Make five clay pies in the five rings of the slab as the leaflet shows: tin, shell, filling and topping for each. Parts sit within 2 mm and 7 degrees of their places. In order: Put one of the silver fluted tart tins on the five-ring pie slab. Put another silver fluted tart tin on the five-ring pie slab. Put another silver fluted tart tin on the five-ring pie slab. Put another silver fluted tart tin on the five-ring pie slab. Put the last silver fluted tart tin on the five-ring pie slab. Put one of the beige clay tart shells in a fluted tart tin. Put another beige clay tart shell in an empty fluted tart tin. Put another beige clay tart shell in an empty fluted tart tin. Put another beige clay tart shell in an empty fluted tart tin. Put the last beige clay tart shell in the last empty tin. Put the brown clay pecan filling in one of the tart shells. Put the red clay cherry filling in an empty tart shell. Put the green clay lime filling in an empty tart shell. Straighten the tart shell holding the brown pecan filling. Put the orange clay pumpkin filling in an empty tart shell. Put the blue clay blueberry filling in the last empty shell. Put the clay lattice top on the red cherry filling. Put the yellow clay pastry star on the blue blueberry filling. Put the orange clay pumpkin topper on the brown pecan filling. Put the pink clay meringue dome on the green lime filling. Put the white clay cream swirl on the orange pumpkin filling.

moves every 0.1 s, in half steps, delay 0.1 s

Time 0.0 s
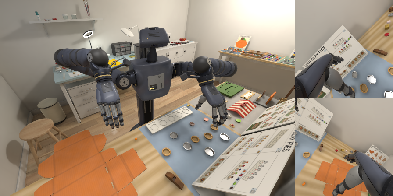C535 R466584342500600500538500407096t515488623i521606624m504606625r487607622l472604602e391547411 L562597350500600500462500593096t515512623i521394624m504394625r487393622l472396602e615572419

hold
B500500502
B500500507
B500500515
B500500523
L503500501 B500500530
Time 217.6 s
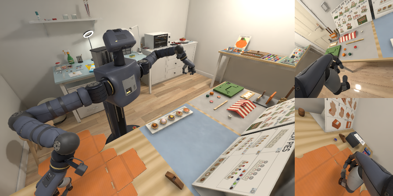C535 R419637291500600499444499417004t518532607i518559609m506544566r490542559l479541553e361596347 L585613493500600500408500539012t517473607i517434608m506457574r490460566l478461560e521590567

R595502561502470499500
R593500562502470499500
R591500562502472499500
R591500562502472499500
R592500564500470500500
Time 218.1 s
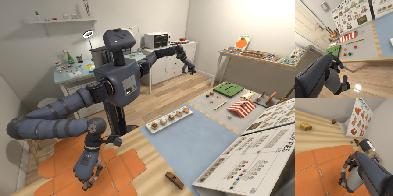C535 R445638306500600500468500405004t518532607i518559609m506544566r490542559l479541553e372593335 L585613493500600500408500539012t517473607i517434608m506457574r490460566l478461560e521590567

R590500565499470498500
R589500568501472497500
R587500568502472499500
R587500568500470500500e602486465
R587500568500470500500e607482472 Le502502499
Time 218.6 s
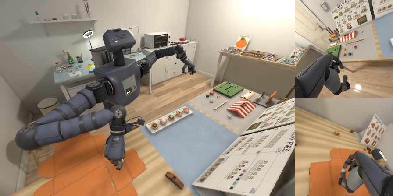C535 R469638324500600500494500400004t518532607i518559609m506544566r490542559l479541553e395592322 L585613493500600500408500539012t517473607i517434608m506457574r490460566l478461560e521590567

R586498571502472499500e611486478
R584500573502472499500e612490487 Le502504499
R584500573502470499500e611486495
R583500574500470500500e610474504
R581498575500470500500e610468515
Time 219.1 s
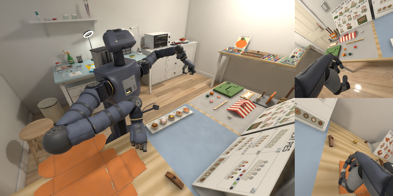C535 R492638342500600500521500402004t518532607i518559609m506544566r490542559l479541553e424588316 L585613493500600500408500539012t517473607i517434608m506457574r490460566l478461560e521590567

R579500576500472500500e604460522
R579500577502472499500e600466529
R579498577501470497500e593480534
R578500578501470497500e588492538
R576500579500472500500
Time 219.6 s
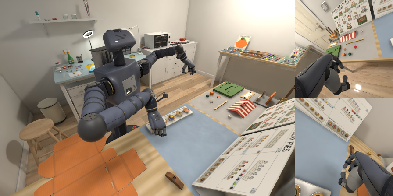C535 R514638362500600500546500411004t518532607i518559609m506544566r490542559l479541553e453579322 L585613493500600500408500539012t517473607i517434608m506457574r490460566l478461560e521590567

R576500581500472500500
R577498583501470497500
R575500581501470497500e567498548
R575500581502470499500e564496553
R575500581500472500500e563506556
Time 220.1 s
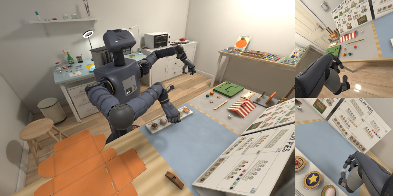C535 R535638383500600500568500427004t518532607i518559609m506544566r490542559l479541553e475579334 L585613493500600500408500539012t517473607i517434608m506457574r490460566l478461560e521591567

R573500582499472498500e559520555
R573500582501470497500e553518557
R573500582502470499500e551514562
R572502580501472497500e547510566
R565512574501474497500e538520556
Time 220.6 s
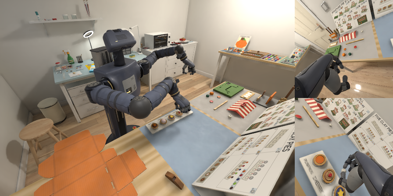C535 R555638405499600500585501447004t518532607i518559609m506544566r490542559l479541553e491582350 L585613493500600500408500539012t517473607i517434608m506457574r490460566l478461560e521590567

R554524561501476497500e532546548
R535536538502482499500t499502499i501494497e518552525
R516542515501488497500e508548510
R505536502e501540502
R500522500e499520498
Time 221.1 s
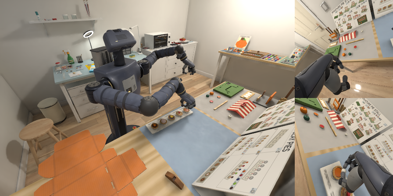C535 R567645419499600500593500464004t517532607i518559608m506544566r490542559l479541553e498592360 L585613493500600500408500539012t517473607i517434608m506457574r490460566l478461560e521591567

R499510498e500508500
hold
R499500498
hold
hold
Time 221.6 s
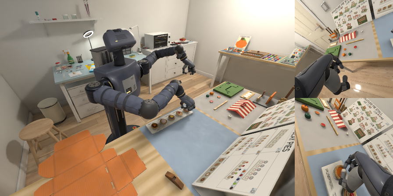C535 R568648419500600500594500465004t517532607i518559608m506544566r490542559l479541553e498594360 L585613493500600500408500539012t517473607i517434608m506457574r490460566l478461560e521590567

hold
R499500504
R499502509
hold
R499502503
hold
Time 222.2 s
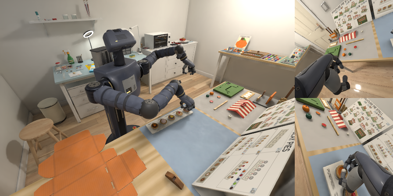C535 R567648420500600500594500465004t517532607i518559608m506544566r490542559l479541553e498595361 L585613493500600500408500539012t517473607i517434608m506457574r490460566l478461560e521590567

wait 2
R500502500t500501499i501497499 Lt499508500i499492500
Rt500500499i500499500 Lt498514504i498484506
R500502500t500498500i500502500 Lt498516512i498481516
Rt500496501i499503500 Lt499515515i499488514
R500496500t500495500i499507499m500500501r500500501l500500501
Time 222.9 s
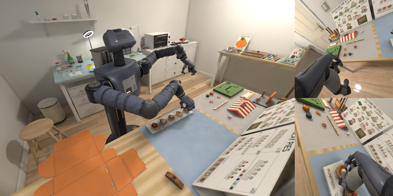C535 R567649420500600500594500465005t517531607i518559609m506544566r490542559l479541553e498595361 L585613493500600500408500539033t516485612i515418617m506457574r490460566l478461560e521590567

R500488500t499489500i498513499m500500504r500500502 Li500497502
R499476496t497486504i497520504m500500506r500500503l500500503
R495466491499498503500t498484513i498523516m500500505l500500503 Lt500501500i500498500
R485462471499496503500t499486514i499515514m500500503r500500502l501498503 Lt500501500
R475462449500494500500i500506508m500500502r500500502l501498503
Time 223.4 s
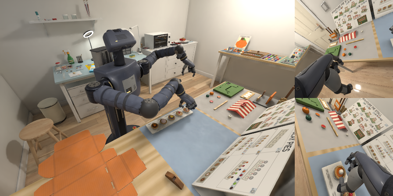C535 R567644419500600500594500465033t515515613i515582616m506544572r490542562l478541556e498593360 L585613493500600500408500539046t515495623i515411624m506457574r490460566l478461560e521590567

R465466428502494499500i500501502r500500502e454478427
R461468416500492500500t500499501l500500502e443476421
R459470413500490500500t500499501r500499501
R461470416500490500500t500498501r500499501
R464472424501492502500
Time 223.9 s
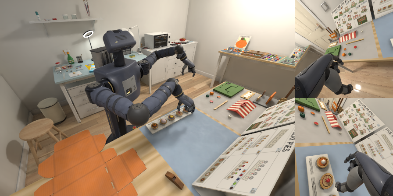C535 R558635401500600500596500472046t515506623i515590624m506544574r490542564l479539559e485588343 L585613493500600500408500539047t515496623i515411624m506457574r490460566l478461560e521591567

R466476431501494502500r500499501
R473480444500494500500e449492459
R480486458e463488473
R488494473498498501500
R493500486
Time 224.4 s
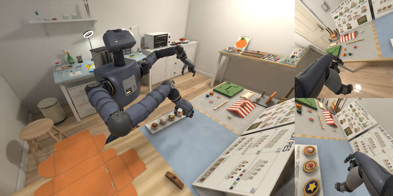C535 R550629385501600500597500477047t515504624i515590624m506544574r490540566l479539560e470586330 L585613493500600500408500539047t515496623i515411624m506457574r490460566l478461560e521590567

hold
R499500498
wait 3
R501502504t500504495i500492488
R503502509t501510487i501488483
R509504520t501511484i502490486
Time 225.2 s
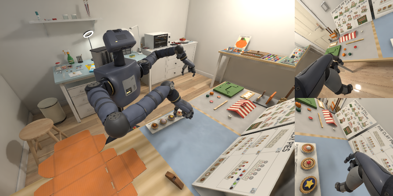C535 R549629383500600499597500478044t515505623i515586622m506544574r490540566l479539560e469586329 L585613493500600500408500539047t515496623i515411624m506457574r490460566l478461560e521591567

R515506531t501510488i502491494
R521510546t501510494i501491499
R528512558t500508498i500495500
R534514569t500503499i500497500
R538516575e556500554
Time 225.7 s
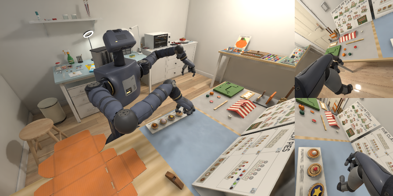C535 R554631392500600499597500478019t517523606i517570608m506544574r490540566l479539560e478587335 L585613493500600500408500539047t515496623i515411624m506457574r490460566l478461560e521591567

R538518580
R537520578502500499500t500498500i500499500
R532524569t500501500i500497499m500500499r500500499l500500498
R528526558t500502500i500501500m500500501r500500501l501500500
R520528542t500501500i500499500m499500500r501500500
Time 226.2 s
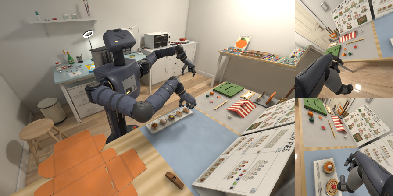C535 R564637412499600500597501478018t517522606i517568608m506544574r490540566l479539559e492589351 L585613493500600500408500539047t515496623i515411624m506457574r490460566l478461560e521590567

R514530527t501501500i500501500m500500501r500500501l500500501
R507524512t500501500
R501516504i500501500
R500508500
hold
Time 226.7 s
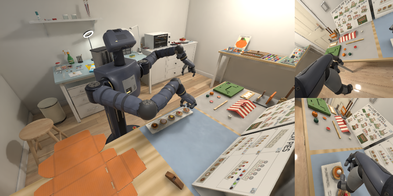C535 R567643419500600500597500478016t517525606i517568607m506543574r490540566l478539560e496593357 L585613493500600500408500539047t515496623i515411624m506457574r490460566l478461560e521590567

hold
hold
hold
R498516501t501504500i501495500e500500500
R498530501
R499528503t500504500i500495500
